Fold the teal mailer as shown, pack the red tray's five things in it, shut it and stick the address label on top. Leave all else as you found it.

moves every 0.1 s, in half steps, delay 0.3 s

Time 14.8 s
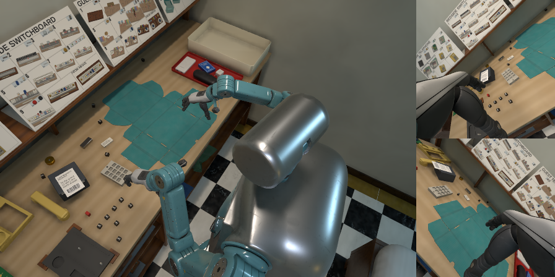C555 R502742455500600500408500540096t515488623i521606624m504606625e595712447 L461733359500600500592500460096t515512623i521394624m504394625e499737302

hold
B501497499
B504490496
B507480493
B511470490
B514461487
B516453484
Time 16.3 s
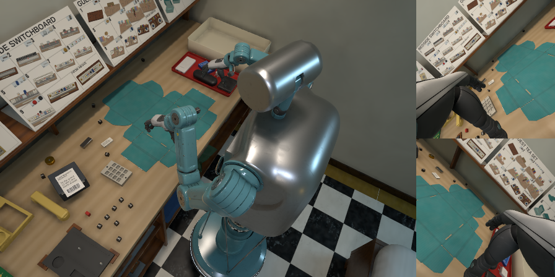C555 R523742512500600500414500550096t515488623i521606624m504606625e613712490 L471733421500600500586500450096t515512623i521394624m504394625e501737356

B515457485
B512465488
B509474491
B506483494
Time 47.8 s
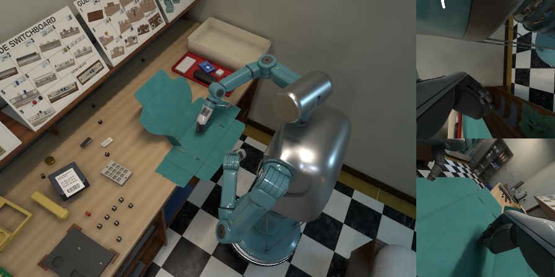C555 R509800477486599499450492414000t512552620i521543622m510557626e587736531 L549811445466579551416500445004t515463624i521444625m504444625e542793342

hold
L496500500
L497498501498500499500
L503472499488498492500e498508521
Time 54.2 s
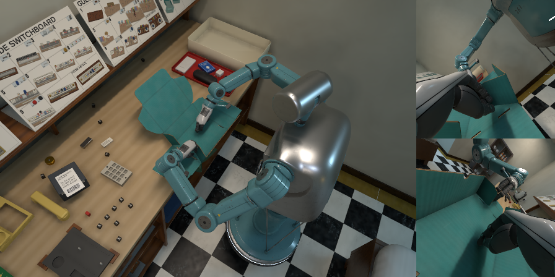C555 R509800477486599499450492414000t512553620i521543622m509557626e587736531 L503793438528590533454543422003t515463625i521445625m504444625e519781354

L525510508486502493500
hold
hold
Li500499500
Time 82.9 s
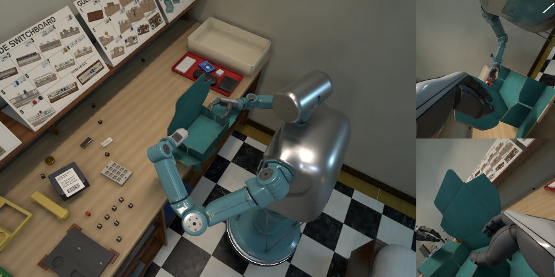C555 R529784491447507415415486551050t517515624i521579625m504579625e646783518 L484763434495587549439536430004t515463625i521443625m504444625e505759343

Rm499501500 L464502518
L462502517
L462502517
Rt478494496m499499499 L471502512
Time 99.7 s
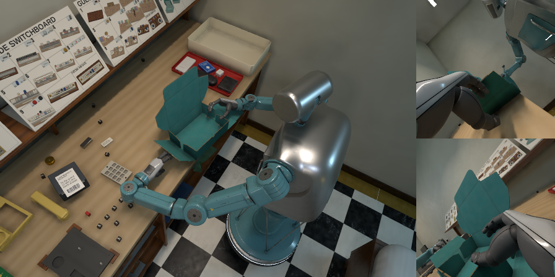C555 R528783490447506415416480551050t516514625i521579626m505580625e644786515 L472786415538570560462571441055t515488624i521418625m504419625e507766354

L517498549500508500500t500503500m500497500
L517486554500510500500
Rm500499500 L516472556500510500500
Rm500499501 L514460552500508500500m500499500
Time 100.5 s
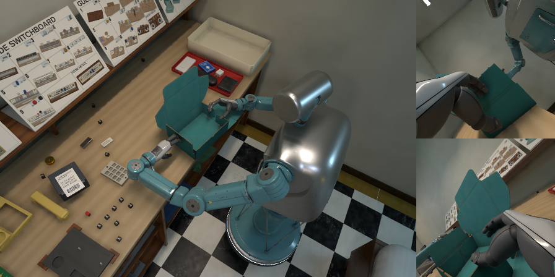C555 R528783490447506415416480551050t516515624i521579626m504580626e644786515 L479779434544571556456571445065t515493625i521413625m504413625e506766363

R501524498t479495496m499500499 L530514547
Rm498500499 L528524541i499498500e512518508
L518520527i499497500
Rt480493497
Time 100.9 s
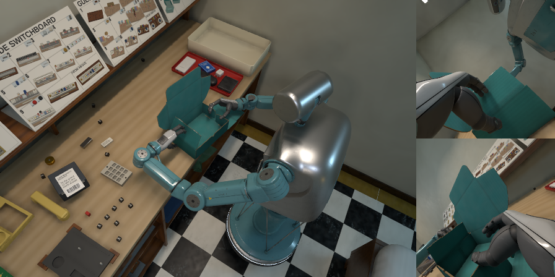C555 R528783490447507415415486551048t515516625i521579626m505579626e645783518 L485777445545571555455571446065t515494625i522415625m504413625e506767369

Rt480492497m498501500 L500504504i501500500
Li500501500
Rt481491497m497502500 Lt500503500i500498500m500495500
R503524499498500499500 L500510504504498497500m500494500
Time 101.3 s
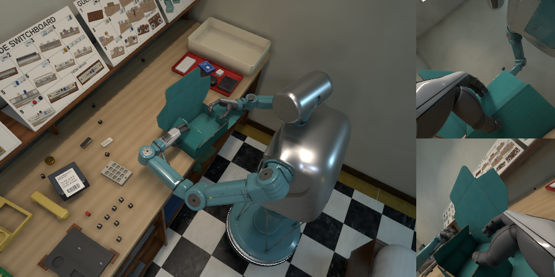C555 R528783490447507415415485551047t515517624i521579626m505578625e645783518 L488779449545570555455571446066t515494625i521412625m504414625e508770370

R503526499497500496500t481490497 L502518505509496496500
R502528496496500494500 L502522505511494497500t500504500i500496500m500492501
Rt482489497 L501522507512494499500i500497500
R504528497497498496500 L501520507509494500500t500505500i500495500m500493500
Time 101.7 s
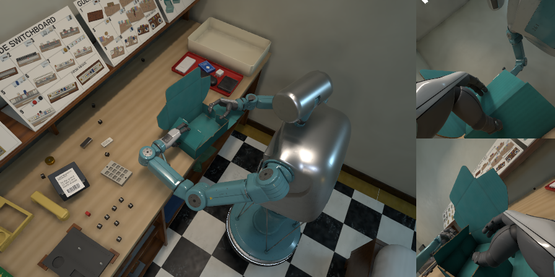C555 R528783490447507415415486551047t514517624i521579626m504579625e645783518 L488780450545568557456573447070t515496625i521410625m504410625e508770370

Rt483488498 L501518507504496500500t500503500m500498500
Rt483487498m497502501 L503516508500498504500i500498500m500502500
Rt484486498 L503518511493498510500t500497500i500503500m500502500
Rt484486497 L504516509484500514500t500501500i500504500m500504500
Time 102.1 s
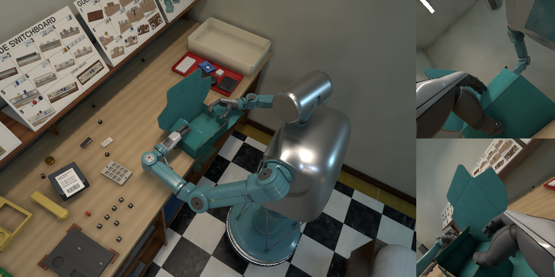C555 R528783490448508415415489551046t514517624i521579626m504579625e645781520 L489784451543563564459577451082t515500625i521405625m504402625e512774370

Rm497502500 L504516509477500518500i500501500m500504500
L503516508475500519500t500501500m500505500
Rt484486497 L501516507476500517500m500505500
Rt485486497 L501516507477500518500t500493501i500507501m500501500
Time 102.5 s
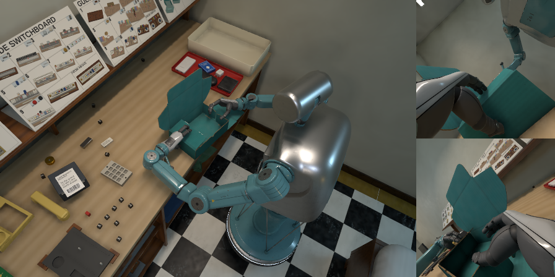C555 R528783490448508415415489551048t514516625i521579626m504579626e645781520 L490787452539569561455572448081t515501624i521406625m504404625e512775369

Rm497503500 L500516504478500516500
Rm497503499 L499516502481500515500t500493500m500501500
L497516501481500515500t500496500i500505500
L497514501482500513500t500497500m500502500
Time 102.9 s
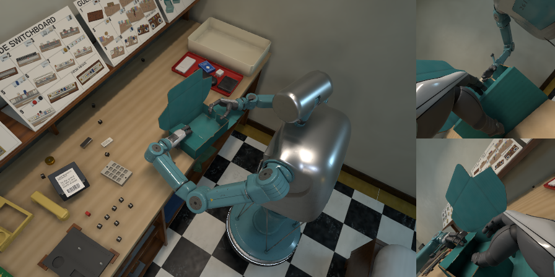C555 R528783490448508415415489551049t515514625i521579626m504579626e645781520 L490790453527584547445553435076t515499625i521408626m504408625e510772368

L499514502485500512500t500497500i500505500m500503500
Rm497503500 L497514501487500512500m500503500
L496512500487500512500t500497500i500505500m500503500
L496510500488500510500t500497500i500505500m500503500
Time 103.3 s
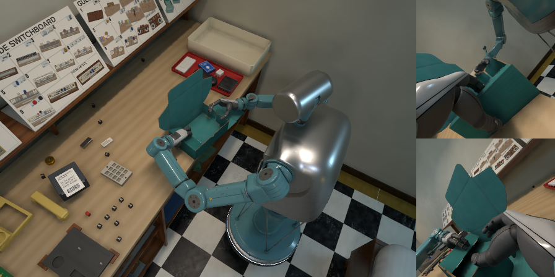C555 R528783490448508415415489551050t515514625i521579626m504579625e645781520 L490793452519591536441540430068t515494625i521412626m504409625e508770368

L496512500489500508500t500497500i500505500
L496512500489500508500t500497500i500505500m500503500
L496510498489500508500t500497500i500505500m500503500e492488498
Rt484488496 L496510498489500508500t500496499i500505500m500503500
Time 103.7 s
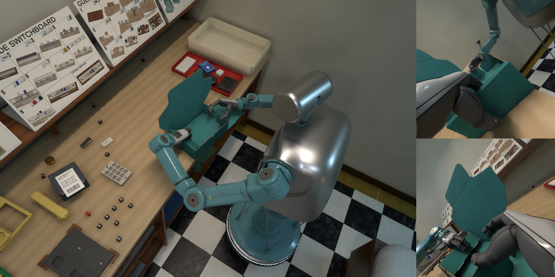C555 R528783490448508415415489551050t515514625i521579626m504579625e645781520 L489795451511596527438528426061t515490625i521415625m504413625e507769368

Rm496503500 L495510497487500507500i500505500m500503500
L495510504472502510500t500496500i500505500m500504500
L495510511460502513500t500496500i500506500m500505500
Rt484492497 L494506508t500494499i500507499m500505499
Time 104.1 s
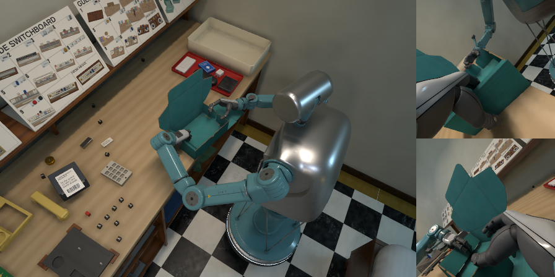C555 R528783490448508415415489551051t515513624i521579626m504579625e645781520 L488797450505598519437518425053t515486625i521419625m504416625e506767368

Rt484494497m497503501 L495502502496500498500t500494499i500507499m500505499
Rt484495497 L493502496509500491500t500495499i500507499m500504499
R498526499t484496497 L493500496514500487500t500496500m500504500
Rt484497497m498502500 L494500495517500484500t500496500i500506500
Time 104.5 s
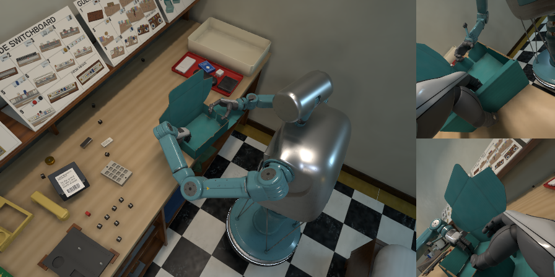C555 R529783490448508415415489551053t516511624i521579626m503580625e645781520 L488798451499600500435500424042t515481624i521424625m504422625e504762374

L492500494520500483500t500495499i500507499m500503500
Rt484497497 L491500495520500483500t501494499i500508499m500504500
Rt483497497 L493500496516500486500t501494499i500509499m500505500
Rm498501499 L496502498509500491500t500494499i500509499m500504500
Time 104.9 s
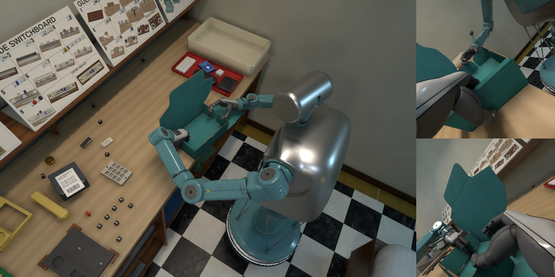C555 R529783489448508415415489551051t516513623i521579626m504580626e645781520 L487798450509599511436515424034t515475624i521427625m504426625e505764373

Rt483497498 Lt500493499i500509498m500504499
Rt483498498 L497502501t500492498i499509498m500504499
Rt482498498 Lt501491498i499509498m500505499
Rt482499498 Lt501490497
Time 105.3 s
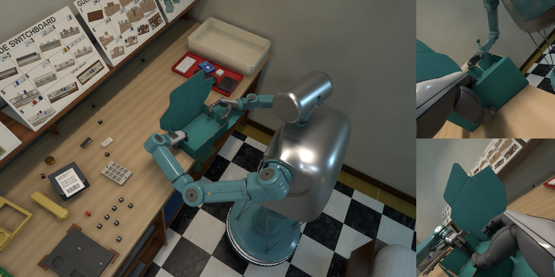C555 R529784489448508415415489551050t516514622i521579626m504579625e645781520 L487798449517596521438528426022t516470623i521434625m504431625e506766371

Lt501489497i500507498m500504500
Rt482500497 Lt501488497i500507498m500504500
Lt501487496i500507498
Rt482501497 Lt502486496i500508498m500504499
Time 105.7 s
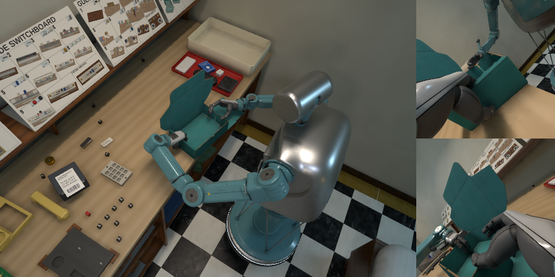C555 R529784489448508415415490551050t516514623i521579626m504579625e645781520 L486798449517596521438527426014t516467622i521439624m504436623e506766371

Rt482500498 L500500504504500497500t502485495i500509498m500504499
Rt482501498 L498498504509500491500t502484494
Rt482501498m499502500 L499498502513500488500t502482493i499509497m500503499
Rt481501498 L499498502512502490500t502481492i499510496m500504499
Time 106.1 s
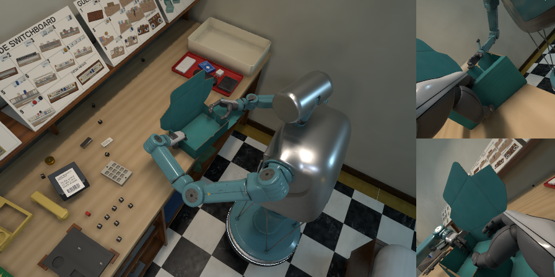C555 R529784489448507415415490551049t516515622i521579626m504579625e645781520 L486798449517596521438527426007t515464622i521443623m504440623e506766371

L498498504508502493500t503479491i499510496
Rt481502498 L498496504t503477491i500510496
Rt481502498 L500498504500500500500t503476490i500510496
Rt481502498 L502502505492500507500t503475489i500511496
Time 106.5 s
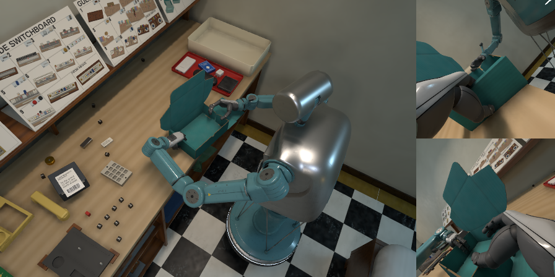C555 R529784489448507415415490551049t516515623i521579626m504580625e646781520 L486797449522594527439535428006t515465623i521444624m504443623e506767371

L502504505489500508500
Rm498501501 Lt503474488i499512495m500504498
Lt503472488i498515495m500507498
Lt504471487i498515494m500507497
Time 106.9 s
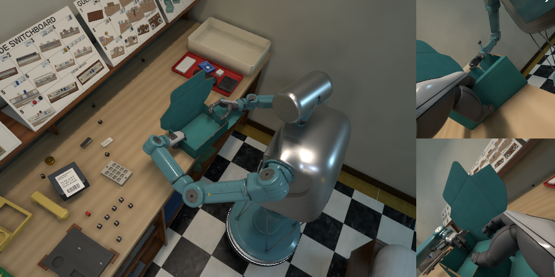C555 R529784489448507415415490551050t516515624i521579626m504580625e646781520 L486797449518596523438529427005t516464622i522445624m504443623e506766371

Lt504471486i498516493
Rt480501498m497500500 L502504505495502504500t504469485m501507496
L504506506486502511500i499517492m501508496
L504508506477500518500
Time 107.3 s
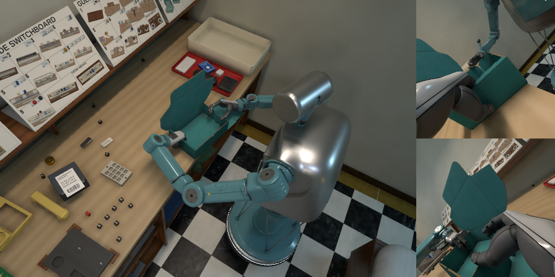C555 R529784489448507415415490551050t516515624i521579626m504580626e646781520 L486797449517596521438528426004t515463623i521445624m504444623e506766371

Rm498500499 L503510508474500520500t505468484
L501510507476500521500
Rt480502496 L501512507477500519500
L500514504478498516500
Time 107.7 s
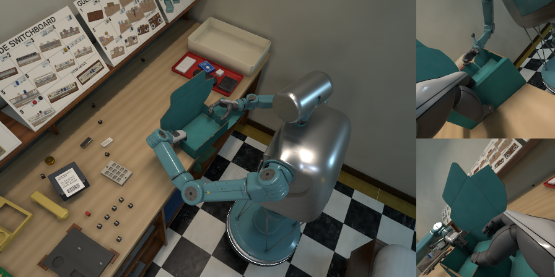C555 R529784489448507415415490551050t516514625i521579626m504580626e646781520 L486798449508599510436513424003t514464623i517446624m505444623e505764372

L498518504483498511500
Rm499501500 L498518504489500508500t506467483m500505498
hold
hold
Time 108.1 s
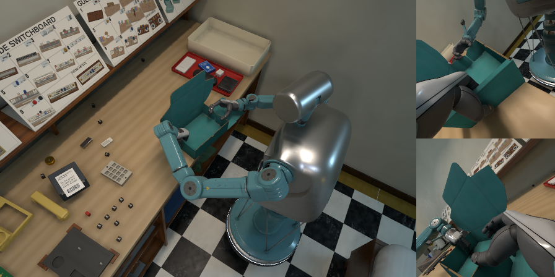C555 R529784489448507415415490551049t516515624i521579626m504579625e646781520 L486798449495600495436493424003t514464623i517446623m505445622e504761375

hold
L496516500503500495500t505467483i503514494
Rt479500496 L494514499507500490500
L495512497510500489500
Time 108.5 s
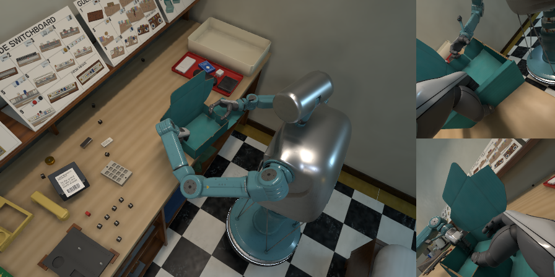C555 R529784489448507415415490551049t516515624i521579626m504579625e646781520 L487798449492599493436489424003t515464623i517447623m505446622e503760376

R497520505 L497510496507500490500t504466483i499513495
R497496505t479500497m499502500 L498510499504500493500
R495470502504500502500t479499497i500501499
R484454487516494508500 Lt504468483i499515493
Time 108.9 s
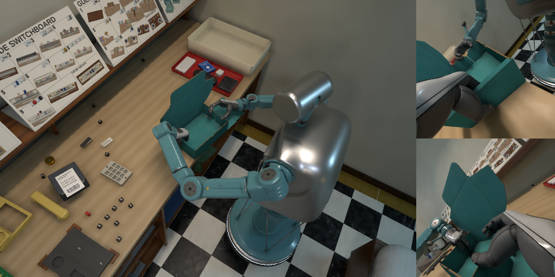C555 R529784489448507415415490551049t516515624i521579626m504579625e646781520 L486798449498600499435498424003t516464623i522446624m505445622e504761375

R475454469534486513500t490499498i500502499m501501500
R468468452550478517500t511498502i500502500
R462484442561474518500t516497503i500502500m501502500e421446545
R459494436565472518500t517498503
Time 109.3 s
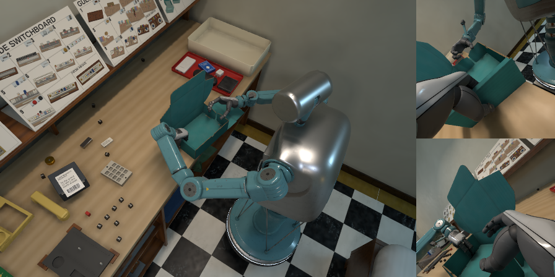C555 R527777487451513414413484547051t495514621i521580625m503581625e644776526 L486798449500600501435501424003t516463623i521445624m505444623e504762374

R459496436567472519500t511498501i500502500m500502500e403426536
R459496434567472519500m500502500e401430521
R459494434567474519500t503498500i500503500m500502500e404452503
R459496434567474519500t501498500m500502500
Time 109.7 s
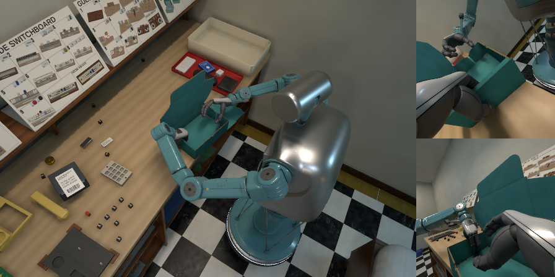C555 R520775476462542418411460521056t509511624i521582625m504582625e627764536 L486798449500600501435501424003t516463623i521445624m505444623e504762374

R459498434570474518500m500502500
R460498433570472518500t500498500i500502500m500502500
R462502433563474517500t500498500m500502500
R473520448549480514500t500498500i500502500m500502500
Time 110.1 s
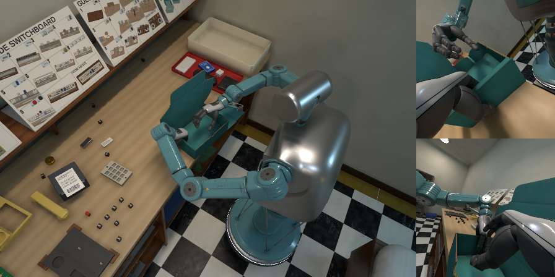C555 R512775462469573440417448480060t515509624i521585625m504584625e606754537 L486798449500600501435501424003t516463623i521445624m505444623e504762374

R482536466533486510500
R490528484517494506500
hold
R500502500500500500500 L501510498
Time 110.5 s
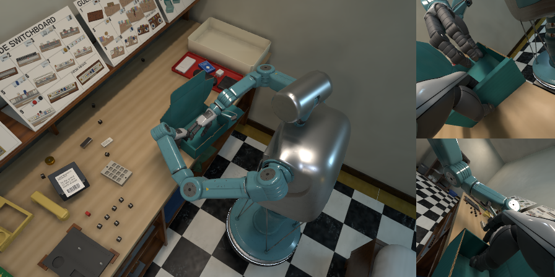C555 R504778449466591474432458440065t515507624i521587625m504587625e587748529 L486798449500600501435501424003t516463623i522445624m505444623e504762374

hold
hold
R504516506
R506530510
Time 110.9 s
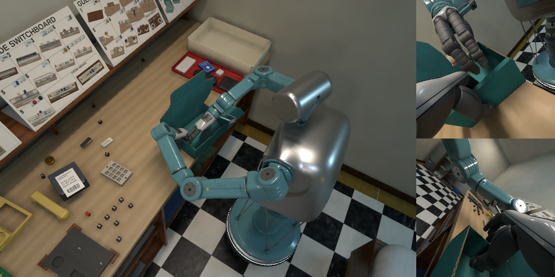C555 R503780448465591478434459437065t515507624i521587625m504587625e585749526 L486798449500600501435501424003t516463623i522445624m505444623e504762374

R504536509
R502534505
R501536503
R501544503 Li498514494m500507497
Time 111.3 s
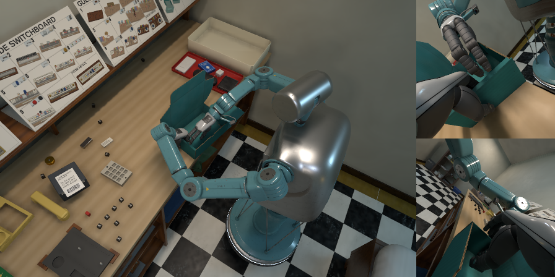C555 R504784449465591478434459437065t515507624i521587625m504587625e586751527 L486798449500600501435501424003t516463623i522445624m505444623e504762374

R499540502i501494501
R498534504i501487502
Ri501482503
Ri501478503 Lm500505499
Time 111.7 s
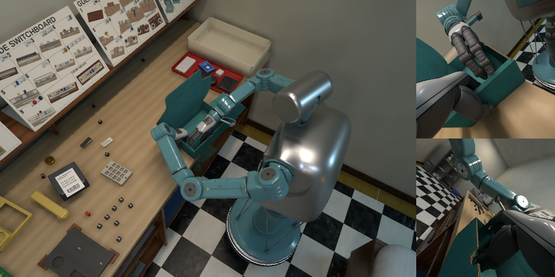C555 R504788449462589475435456438072t515507624i520600623m504587625e588754527 L486798449500600501435501424003t516464623i520446624m505445622e504762374

Ri501475503 L497502501500500500500
Ri500473502
R501528503i500471501 Lt505466482
Ri500470501
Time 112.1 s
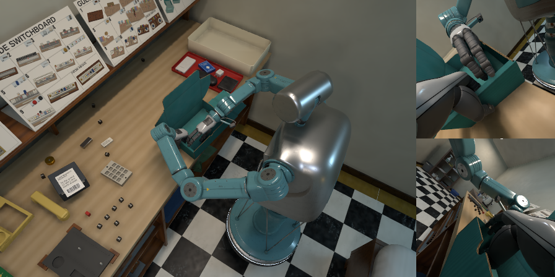C555 R504788449462589474436454438072t515506624i521600624m504587625e589755527 L486798449500600501435501424003t515464623i519446624m504445622e504762374

Ri500469500 L497502501500500500500
Ri500468499
Ri500468498
Ri500468498 Lt504467482i501515494m500507497
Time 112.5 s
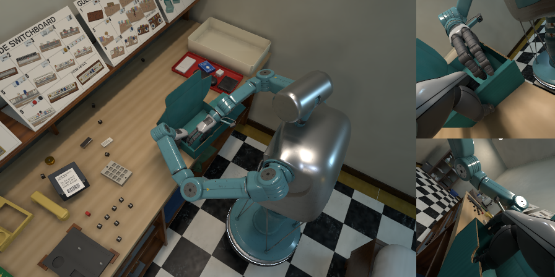C555 R504787449461588474436454439070t515506624i521596625m504587625e589755527 L486798449500600501435501424003t515463623i519445624m504445623e504762374

Ri500469498 Lt504468484
Lt502484494i500507497m500504498
Ri500471497 Lt500501500i499500500m501500500
Lt500501500i499500500m501500500
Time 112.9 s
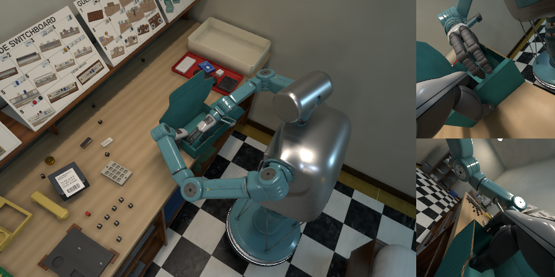C555 R504786449460588473436453439067t515506624i521589625m504587625e589755527 L486798449500600502435502424003t515462623i520444625m504444624e504762374

Ri501472497 Lt500502500i499499500m500499500
Lt500502500i499499500m500498500
Lt500503500i499497500m500497500
Lt500507500i500493499m500493500
